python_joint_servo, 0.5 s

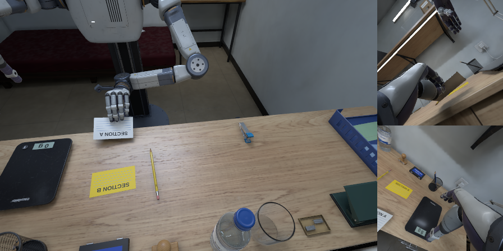R joints 89 38 -66 98 -119 93 -126, 613 -155 1054, 0 0 -100, 100 0 0, 96, tips 15 -12 123, 21 106 124, 4 106 125, -13 107 122, -28 104 102. L joints 45 25 -95 111 -59 -91 95, 524 19 854, 90 0 -43, -43 2 -90, 0, tips 15 -41 124, 21 -54 126, 4 -53 125, -13 -50 122, -27 -50 109. Torso joints 618. Camera 994 192 1328, -64 13 -75, 16 99 3
right.servo_j([1.559, 0.657, -1.159, 1.719, -2.075, 1.617, -2.200])
right.gripper.move(0.096)
right.move_thumb(0.015, -0.012, 0.123)
right.move_index(0.021, 0.106, 0.124)
right.move_middle(0.004, 0.106, 0.125)
right.move_ring(-0.013, 0.107, 0.122)
right.move_little(-0.028, 0.104, 0.102)
left.servo_j([0.783, 0.443, -1.657, 1.937, -1.025, -1.582, 1.659])
left.gripper.move(0.000)
left.move_thumb(0.015, -0.041, 0.124)
left.move_index(0.021, -0.054, 0.126)
left.move_middle(0.004, -0.053, 0.125)
left.move_ring(-0.013, -0.050, 0.122)
left.move_little(-0.027, -0.050, 0.109)
torso.move(0.618)

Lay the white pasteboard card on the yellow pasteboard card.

left.servo_j([0.966, 0.400, -1.468, 1.802, -0.529, -1.392, 1.459])
left.move_thumb(0.015, -0.047, 0.122)
left.move_index(0.021, -0.048, 0.124)
left.move_middle(0.004, -0.054, 0.125)
left.move_ring(-0.012, -0.049, 0.121)
